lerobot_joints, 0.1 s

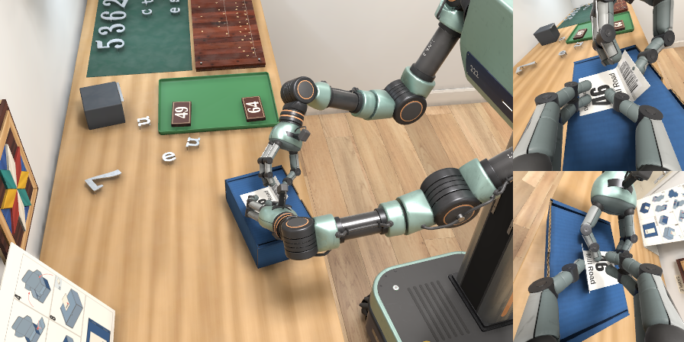R joints 18 -2 94 42 -79 -9, 610 -64 941, 45 69 -57, 80 -3 60, 28, tips 0 -28 147, 12 18 146, -12 17 147. L joints 46 -6 39 59 -79 -18, 652 -29 912, 8 -89 -46, -96 6 -28, 19, tips 0 18 145, 12 -18 146, -12 -18 146. Torso joints 727. Base. Camera 924 905 1957, -19 -69 -69, -96 27 0
{"right_j1.pos": 18.5, "right_j2.pos": -2.3, "right_j3.pos": 94.1, "right_j4.pos": 42.3, "right_j5.pos": -78.7, "right_j6.pos": -8.9, "right_grip.pos": 22, "right_thumb_x.pos": 0.0, "right_thumb_y.pos": -27.8, "right_thumb_z.pos": 146.5, "right_index_x.pos": 11.5, "right_index_y.pos": 17.6, "right_index_z.pos": 146.1, "right_middle_x.pos": -11.5, "right_middle_y.pos": 17.4, "right_middle_z.pos": 146.8, "left_j1.pos": 46.2, "left_j2.pos": -5.8, "left_j3.pos": 38.6, "left_j4.pos": 59.4, "left_j5.pos": -79.0, "left_j6.pos": -18.3, "left_grip.pos": 15, "left_thumb_x.pos": 0.0, "left_thumb_y.pos": 17.9, "left_thumb_z.pos": 144.8, "left_index_x.pos": 11.5, "left_index_y.pos": -17.7, "left_index_z.pos": 146.4, "left_middle_x.pos": -11.5, "left_middle_y.pos": -17.7, "left_middle_z.pos": 146.5, "t1.pos": 727.4, "forward.pos": 0.0, "left.pos": 0.0, "turn_left.pos": 0.0}

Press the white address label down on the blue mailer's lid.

{"right_j1.pos": 18.6, "right_j2.pos": -2.2, "right_j3.pos": 97.7, "right_j4.pos": 42.7, "right_j5.pos": -81.3, "right_j6.pos": -6.4, "right_grip.pos": 13, "right_thumb_x.pos": 0.0, "right_thumb_y.pos": -19.8, "right_thumb_z.pos": 144.5, "right_index_x.pos": 11.5, "right_index_y.pos": 17.9, "right_index_z.pos": 146.0, "right_middle_x.pos": -11.5, "right_middle_y.pos": 17.2, "right_middle_z.pos": 146.9, "left_j1.pos": 45.6, "left_j2.pos": -5.8, "left_j3.pos": 37.9, "left_j4.pos": 58.4, "left_j5.pos": -78.0, "left_j6.pos": -19.1, "left_grip.pos": 20, "left_thumb_x.pos": 0.0, "left_thumb_y.pos": 24.3, "left_thumb_z.pos": 147.3, "left_index_x.pos": 11.5, "left_index_y.pos": -18.1, "left_index_z.pos": 146.5, "left_middle_x.pos": -11.5, "left_middle_y.pos": -17.1, "left_middle_z.pos": 146.5, "t1.pos": 727.1, "forward.pos": 0.0, "left.pos": 0.0, "turn_left.pos": 0.0}
